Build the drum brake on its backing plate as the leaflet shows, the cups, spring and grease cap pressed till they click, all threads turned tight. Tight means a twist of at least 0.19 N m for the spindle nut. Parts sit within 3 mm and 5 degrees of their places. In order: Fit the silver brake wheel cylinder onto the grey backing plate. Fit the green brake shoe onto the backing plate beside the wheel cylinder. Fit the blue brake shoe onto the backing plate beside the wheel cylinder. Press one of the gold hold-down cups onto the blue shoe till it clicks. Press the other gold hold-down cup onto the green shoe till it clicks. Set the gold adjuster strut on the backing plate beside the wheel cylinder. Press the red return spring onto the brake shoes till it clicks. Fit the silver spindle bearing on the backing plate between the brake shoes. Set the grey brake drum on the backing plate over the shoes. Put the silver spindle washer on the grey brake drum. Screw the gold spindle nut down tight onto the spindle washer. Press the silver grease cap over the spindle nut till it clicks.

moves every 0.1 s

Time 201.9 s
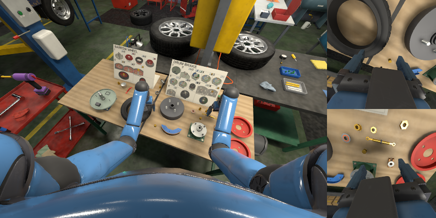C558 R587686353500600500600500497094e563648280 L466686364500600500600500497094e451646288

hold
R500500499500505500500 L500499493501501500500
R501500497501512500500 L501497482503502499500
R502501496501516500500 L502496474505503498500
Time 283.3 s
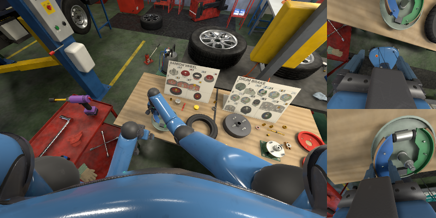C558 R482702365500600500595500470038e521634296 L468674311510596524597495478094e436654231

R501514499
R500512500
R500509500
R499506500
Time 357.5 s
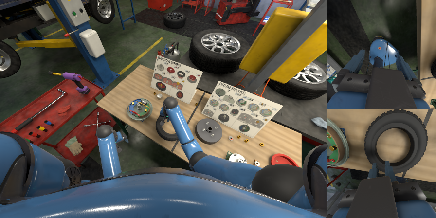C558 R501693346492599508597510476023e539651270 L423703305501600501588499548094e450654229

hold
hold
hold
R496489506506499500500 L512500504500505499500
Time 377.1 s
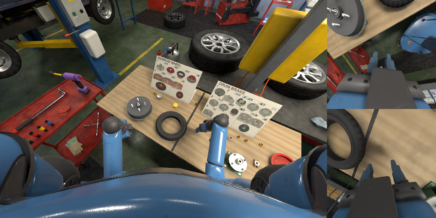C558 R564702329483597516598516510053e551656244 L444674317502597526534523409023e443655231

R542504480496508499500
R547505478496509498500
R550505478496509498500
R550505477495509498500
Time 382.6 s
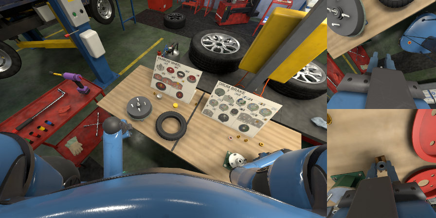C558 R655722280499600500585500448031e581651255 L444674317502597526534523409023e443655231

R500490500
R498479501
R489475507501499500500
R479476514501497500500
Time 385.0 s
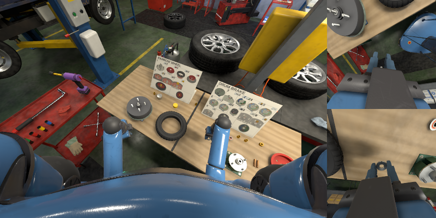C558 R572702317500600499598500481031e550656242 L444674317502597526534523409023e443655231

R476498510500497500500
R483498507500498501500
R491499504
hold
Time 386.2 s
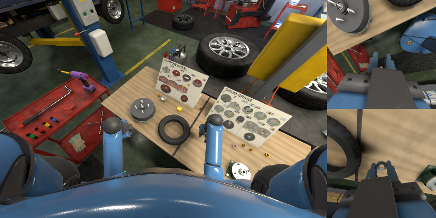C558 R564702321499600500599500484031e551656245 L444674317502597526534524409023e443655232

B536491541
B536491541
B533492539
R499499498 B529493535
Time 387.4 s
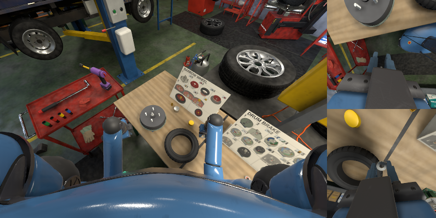C558 R564702321500600499599500484031e551656244 L444674317502597526534524409023e443655232

R498500502
R489498505500499500500
R479495508500498500500
R474494510499497501500
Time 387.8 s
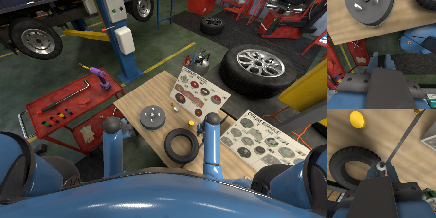C558 R559701322500600499599500485031e551656244 L444674317502597525534523409023e443655231

R472494511499497501500
R467494514499497501500
R463493517499496501500
R462493517499495500500
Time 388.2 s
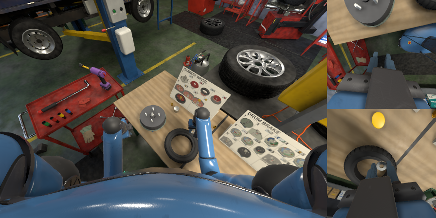C558 R545698329499600497600501491031e550656252 L444674317502597526534524409023e443655231

R463493516500495500500
R466494515500495501500
R469495514500496501500
R465493516500495501500
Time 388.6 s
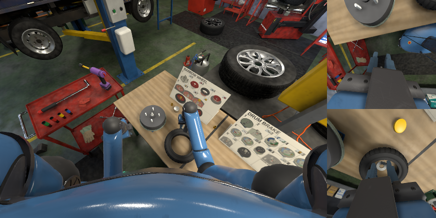C558 R530696335499600497600500498031e547655261 L444674317502597526534523409023e443655231

R461491518500494501500
R464492517500494501500
R469493515500496501500
R468492515500496501500
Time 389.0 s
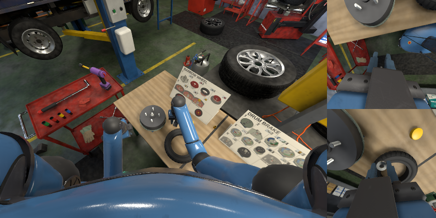C558 R514693342499600496600501506031e541652271 L444674317502597525534523409023e443655231

R464491516500496501500
R463492516500496501500
R463493516500496501500
R466494516501496501500
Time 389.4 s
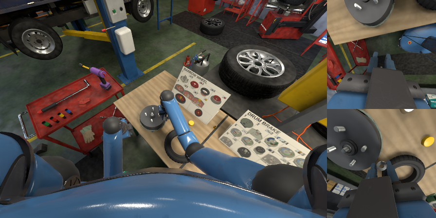C558 R498689350498600496599502512031e533646282 L444674317502597526534524409023e443655231

R469496515501496501500
R470498514501496500500
R469499515501496500500
R470501515501496500500
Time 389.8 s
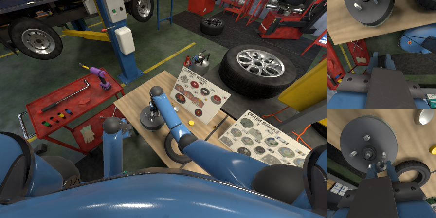C558 R484689356499600497598502518031e524640290 L444674317502597526534523409023e443655231

R473502514501497500500
R478502511501497500500
R484502508501498500500
R492501504
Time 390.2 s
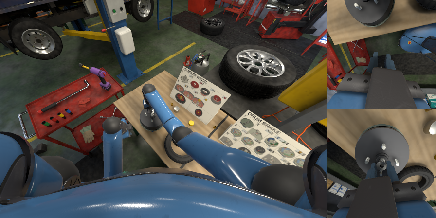C558 R474690361499600498597501522031e518633295 L444674317502597526534523409023e443655231

hold
hold
hold
hold
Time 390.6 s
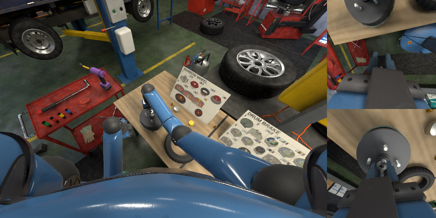C558 R473690362499600498597501522031e517633296 L444674317502597526534523409023e443655231

R503502497501499499500
R505504495
R504506496501500499500
R502506499
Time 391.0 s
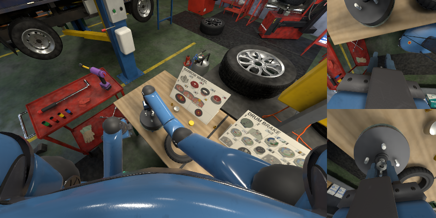C558 R475691360500600499597500523031e519635294 L444674317502597525534523409023e443655231

R500509500
R500511500
R500511500
R500509500
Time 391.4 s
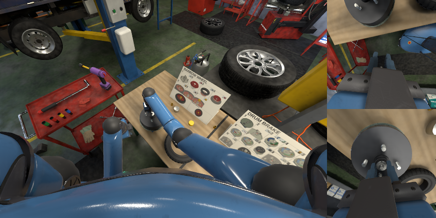C558 R475696360501600499597500523031e518635294 L444674317502597526534523409023e443655231

R500505500
hold
hold
hold
R500501500500500500510
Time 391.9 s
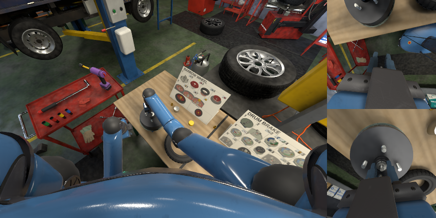C558 R475697361500600500597500523031e518634294 L444674317502597526534523409023e443655231

hold
hold
R500501500
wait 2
R500499500
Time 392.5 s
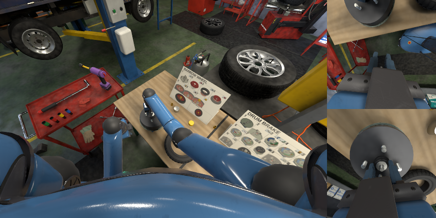C558 R475697360500600500597500523041e518634294 L444674317502597526534523409023e443655231

R500489500
R503478498500499500500
R518479488501498500500
R532487479502496501505
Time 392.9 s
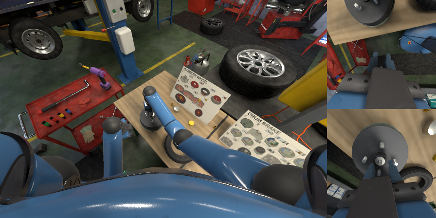C558 R478690358500600500597500524041e521638291 L444674317502597525534523409023e443655231

R537493476503496501500
R535496478503496501500
R535498479502496501500
R535500479501496500500
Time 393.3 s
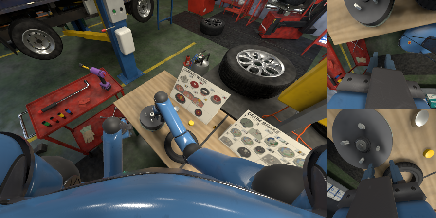C558 R493688349498600505595501531046e532648278 L444674317502597526534523409023e443655231

R538501479501496500500
R540501478501496501500
R537501480500497501500
R533502483500497500500
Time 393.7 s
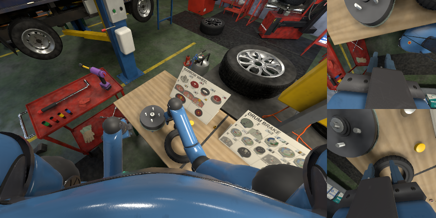C558 R510688340496600506593502536046e542653265 L444674317502597525534523409023e443655231

R533503484500497500500
R534504484499497500500
R534504484499497500500
R534505484499497500500
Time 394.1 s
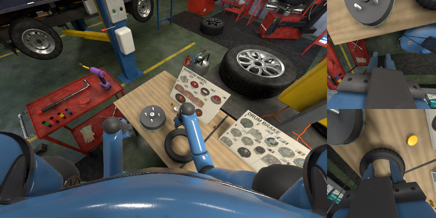C558 R525690333495600505591503540046e548656256 L444674317502597526534523409023e443655231

R534505485498497500500
R534505485498497500500
R535506484498497500500
R536506484498497500500
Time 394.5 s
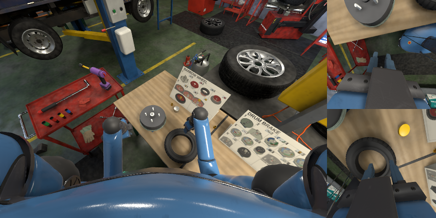C558 R541692326494600503589504545046e550656248 L444674317502597526534523409023e443655231

R533506485
R531506486499498499500
R535507484498497499500
R541508481497496500500
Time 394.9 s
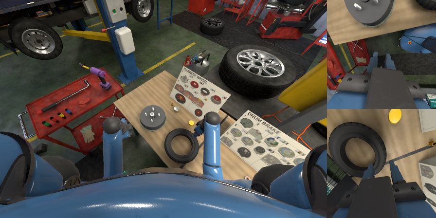C558 R556695319494600500588506548046e551656242 L444674317502597526534523409023e443655231

R545509478497496500500
R547509477497496500500
R547509476497496499500
R547509475498496499500
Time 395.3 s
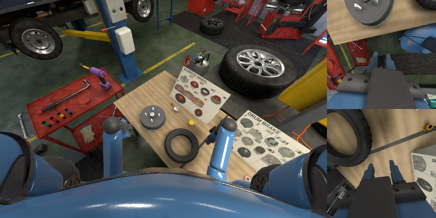C558 R576699309493600495584509553046e549656240 L444674317502597526534523409023e443655231

R545508474498495499500
R542507474498495499500
R536505477499496499500
R531504479499497498500
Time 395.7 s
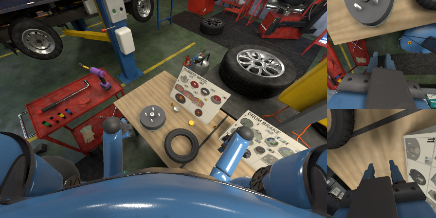C558 R594702298493600493580510559046e548656241 L444674317502597526534523409023e443655231

R533504476499497498500
R537504473499496499500
R536504473500496499500
R532503475500496498500
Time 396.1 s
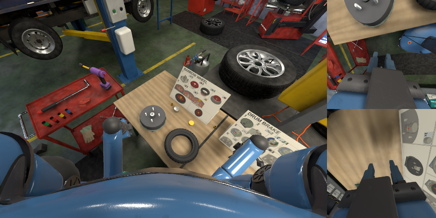C558 R609704287494600493577509563046e549656243 L444674317502597526534523409023e443655231

R530503475500496498500
R530502475501496499500
R529502476501497499500
R527502477501497499500
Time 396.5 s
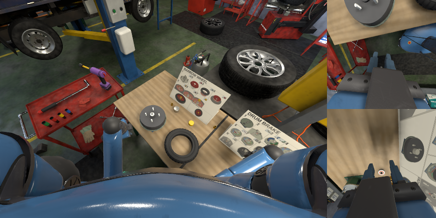C558 R622705276496600494574507567046e553656245 L444674317502597526534523409023e443655231

R530503474501496498500
R534504471501496498500
R535504471501496499500
R533504473501496499500
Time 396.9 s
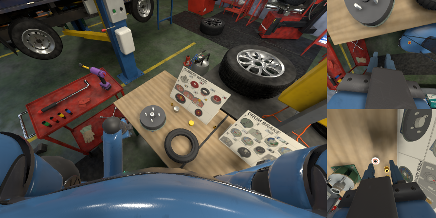C558 R636707264497600496569505572046e561656247 L444674317502597526534523409023e443655231

R531504476501497499500
R531504477500497499500
R535505474500496499500
R537506473501496499500
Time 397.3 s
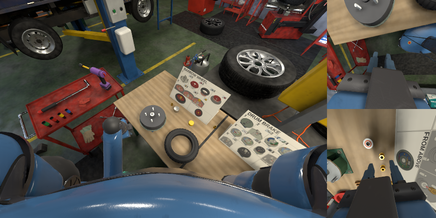C558 R651709253498600497565503576046e572654246 L444674317502597526534523409023e443655231

R534506476501497499500
R530506479500497499500
R530506479500497499500
R531506478500497499500
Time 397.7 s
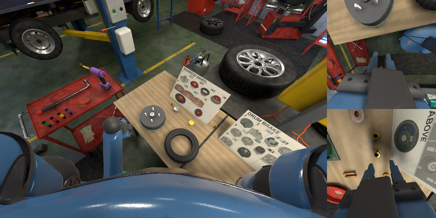C558 R665713243499600499562502579046e586649244 L444674317502597526534523409023e443655231

R530506480500497499500
R528505482500498499500
R523504485500498499500
R516503489
